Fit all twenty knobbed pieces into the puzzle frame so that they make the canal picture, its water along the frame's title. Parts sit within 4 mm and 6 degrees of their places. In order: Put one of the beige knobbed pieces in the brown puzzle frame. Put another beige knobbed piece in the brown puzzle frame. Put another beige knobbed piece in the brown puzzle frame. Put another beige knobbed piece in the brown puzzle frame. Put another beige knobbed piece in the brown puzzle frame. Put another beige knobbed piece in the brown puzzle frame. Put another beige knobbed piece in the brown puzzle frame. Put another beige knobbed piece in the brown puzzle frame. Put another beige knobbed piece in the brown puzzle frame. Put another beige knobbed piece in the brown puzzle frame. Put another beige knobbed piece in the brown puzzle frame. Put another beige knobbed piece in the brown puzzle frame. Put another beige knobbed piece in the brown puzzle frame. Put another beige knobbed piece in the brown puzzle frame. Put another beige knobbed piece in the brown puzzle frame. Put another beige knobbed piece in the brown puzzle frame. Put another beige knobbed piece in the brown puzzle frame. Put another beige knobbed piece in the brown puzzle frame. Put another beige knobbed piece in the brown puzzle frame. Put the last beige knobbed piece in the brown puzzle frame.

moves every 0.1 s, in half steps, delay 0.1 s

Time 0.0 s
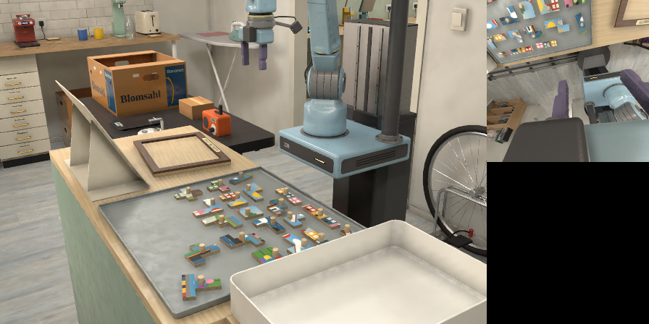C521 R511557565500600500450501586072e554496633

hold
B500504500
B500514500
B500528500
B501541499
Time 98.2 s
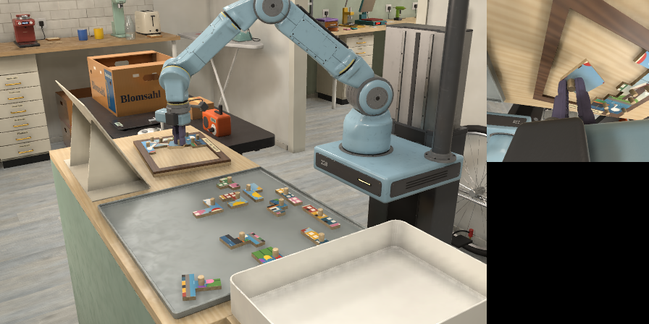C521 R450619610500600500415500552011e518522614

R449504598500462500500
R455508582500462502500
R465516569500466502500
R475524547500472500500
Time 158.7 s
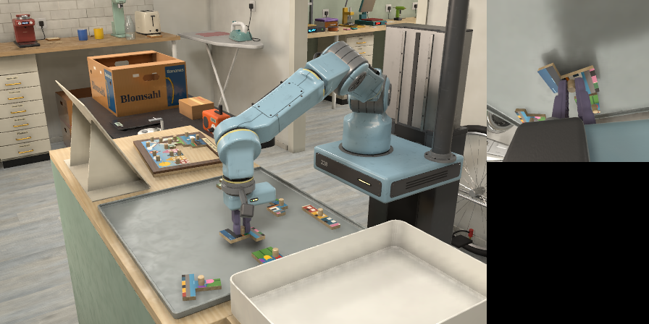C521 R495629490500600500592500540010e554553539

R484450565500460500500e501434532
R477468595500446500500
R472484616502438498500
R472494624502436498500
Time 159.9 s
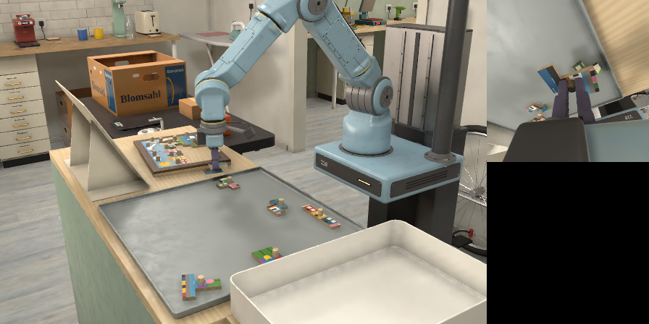C521 R479619561500600500483500599010e539517580

R470500628500434500500
R470500628500434500500
R472500628502434500500
R470500627502434500500
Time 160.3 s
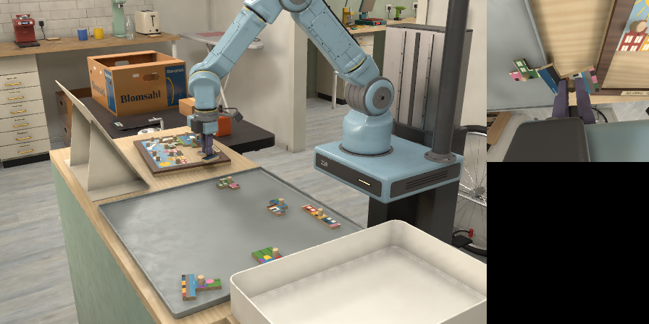C521 R472620589500600500437500578010e531513599

R472500626500434500500
R472500626500434500500
R473500620500434500500e481508582
R475502607500434500500e484512576
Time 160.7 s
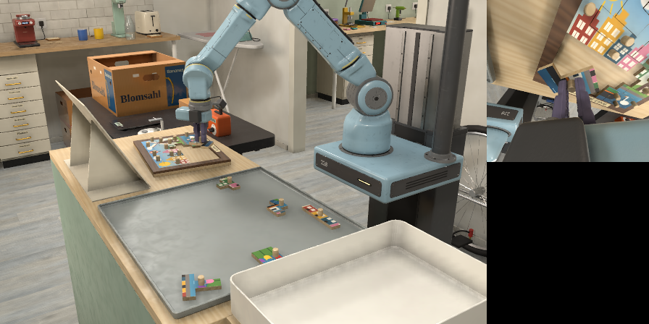C521 R465619620500600500406500533010e525514623

R478510591500434500500e485516569
R482516578500438500500
R488522553500450500500
R493528532500462500500
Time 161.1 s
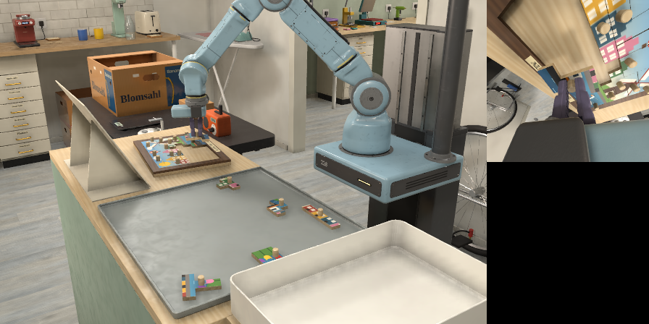C521 R462622635500600500400500493010e523516634

R496528513500480500500
R498524502
R500514500500498500500
R502508500
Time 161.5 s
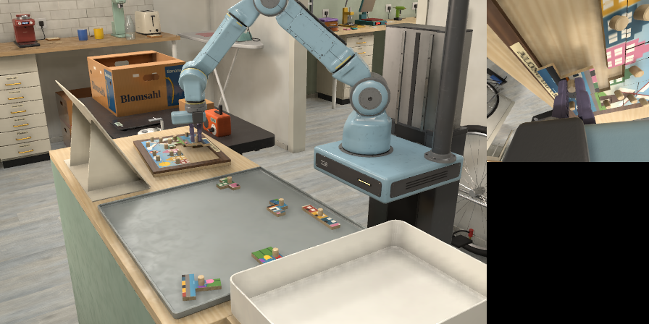C521 R461627638500600500402500480010e520520639

hold
R500502500
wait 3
R500502500
R500506500
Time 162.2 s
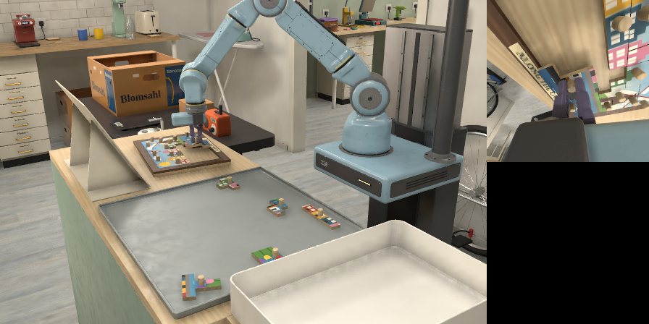C521 R461628638500600500402500479010e520521639

R500508500
R500508500
R500506500
R500506500
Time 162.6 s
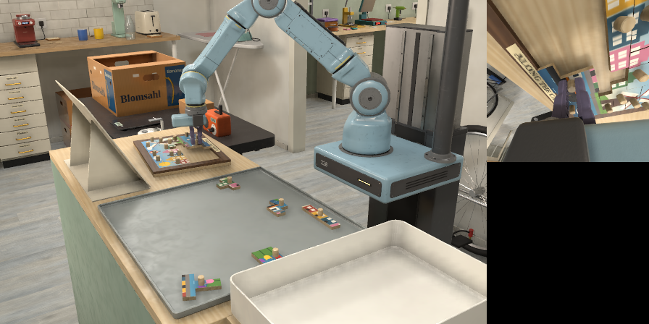C521 R461630638500600500402500479010e519522639

R500506502
R503508504
R503508506
R500506502
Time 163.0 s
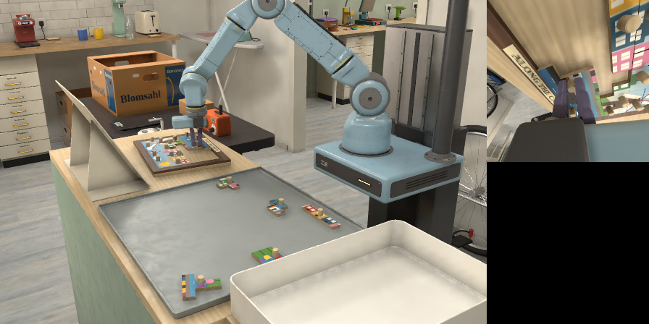C521 R461631638500600500402500479010e518522639

hold
R500502500
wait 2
R500502500500500500510
hold
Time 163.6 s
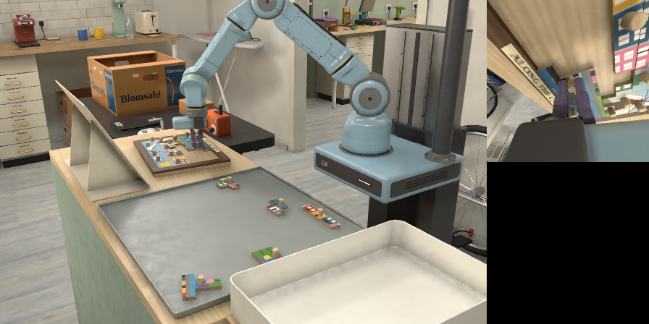C521 R461632638500600500402500479011e518522640

hold
hold
R500494500
R500480500
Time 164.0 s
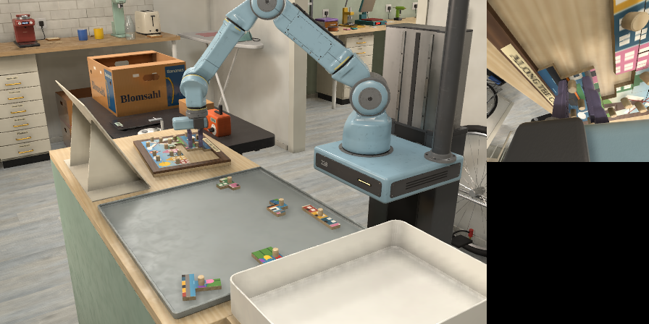C521 R461632638500600500402500479021e518523640

R504464497500504500500
R510448486500512500500
R523448466500524500500
R542462434500538500500
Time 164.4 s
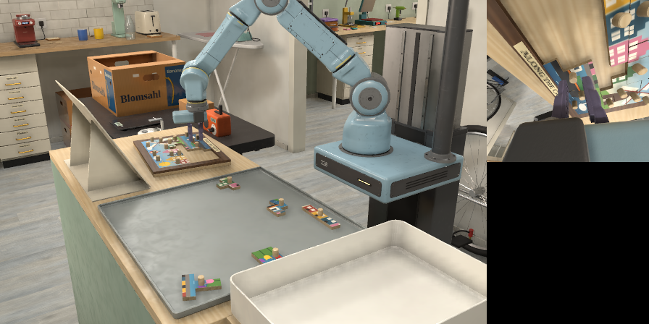C521 R463623636500600500401500486021e524516636

R558480409500548500500
R566492396500554500500
R571498389500556500500
R573500387500556498500
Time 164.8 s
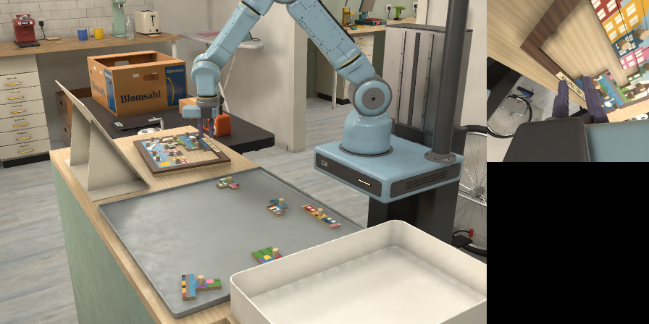C521 R475619617499600499402499522021e532508621

R573500387500558498500
R571500389500558500500
R571500389500556500500
R569500389500556500500
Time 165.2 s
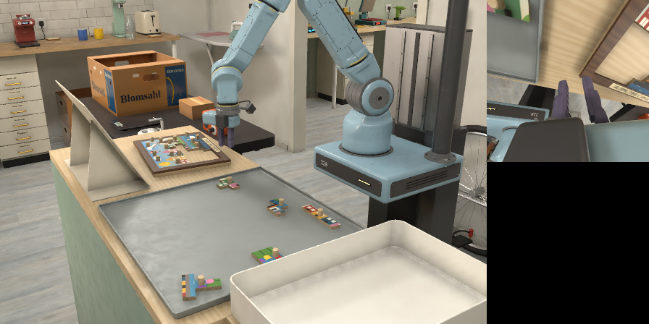C521 R489619595499600499418500557021e539505608

R571500387500558500500
R573500387500558500500
R571500389500556500500
R571500389500556498500
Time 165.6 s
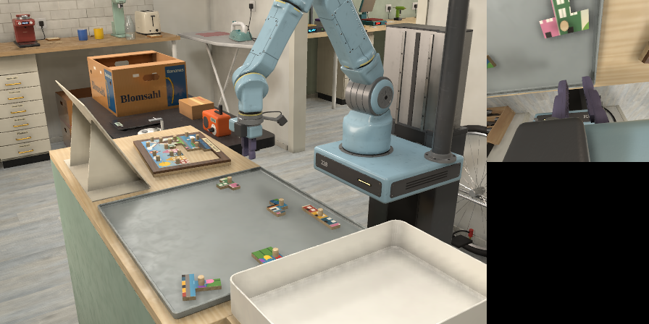C521 R506619568499600500453500588021e553504588

R573500387500558498500e563510425
R571500389500556500500
R571500389500556500500
R569500389500556500500
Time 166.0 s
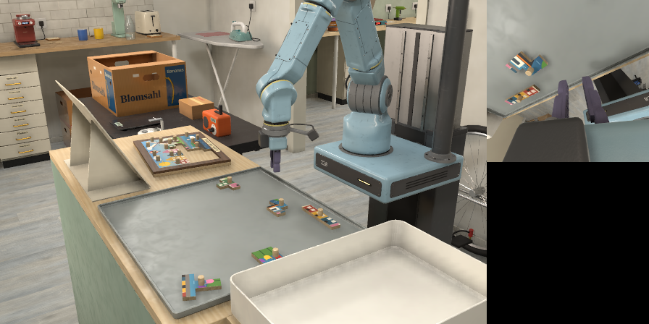C521 R522619544500600500493500600021e567507573

R567502392500556500500
R560508407498556500500
R550514423498556500500
R537524441500554500500
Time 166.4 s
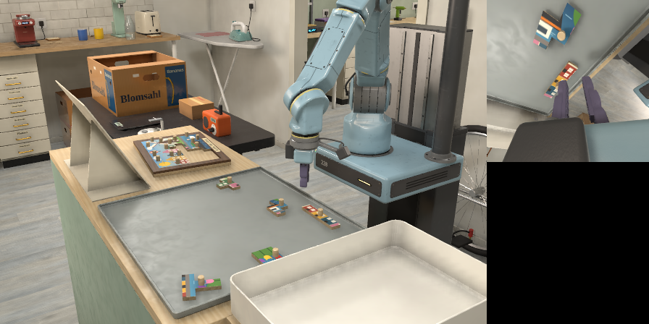C521 R536620522500600500536500593021e580513560

R524530460500550500500
R513530478498542500500
R505524493498528500500
R502516500
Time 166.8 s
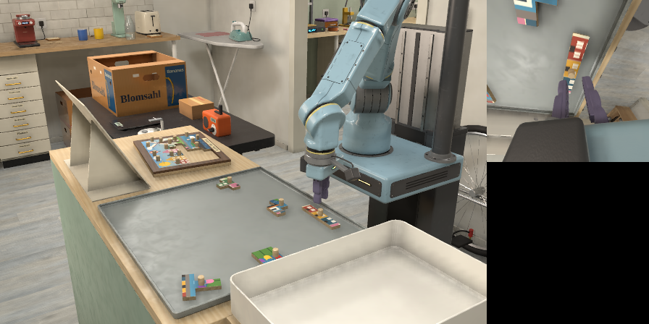C521 R541626514500600500565500576021e584519553

R500510500500502500500
hold
hold
hold
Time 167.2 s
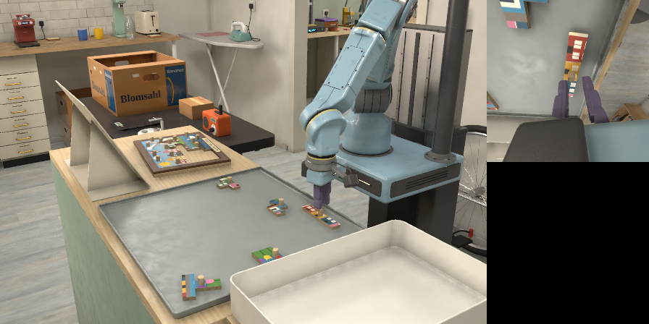C521 R541628514500600500567500574021e584519552

R500508500
R500518498
R500522498
R500520500
R500514500
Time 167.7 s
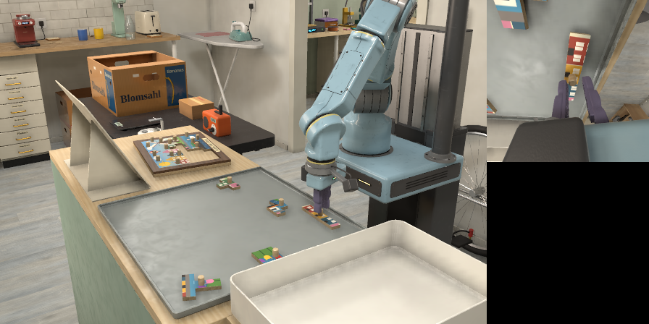C521 R541631514500600500567500574021e583521551

R502508502
hold
hold
hold
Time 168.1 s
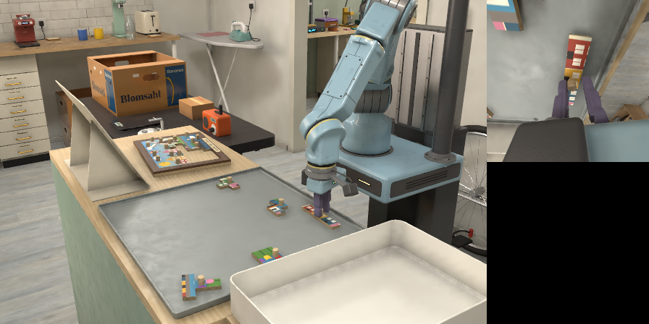C521 R541633514500600500567500574021e583522550

R500500500500500500479
hold
hold
hold
